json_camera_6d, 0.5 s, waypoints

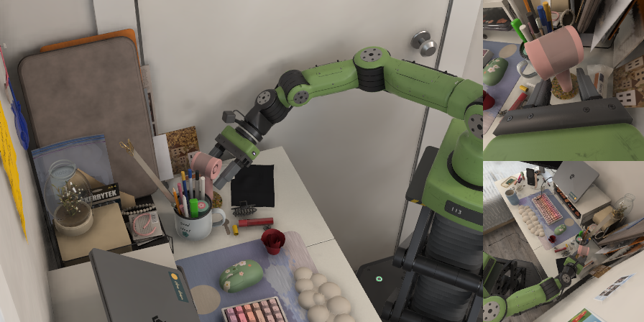R -72 38 1923, -65 76 -5, -66 -53 53, 50. Camera 1467, 0 -70 -71
{"arm": {"position": [-0.072, 0.038, 1.923], "rotation": [-0.373, -0.374, -0.849, -0.662, -0.534, 0.526], "gripper": 0.050}}

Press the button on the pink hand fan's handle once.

{"arm": {"position": [-0.011, -0.018, 1.914], "rotation": [-0.399, -0.335, -0.854, -0.668, -0.532, 0.520], "gripper": 0.050}}
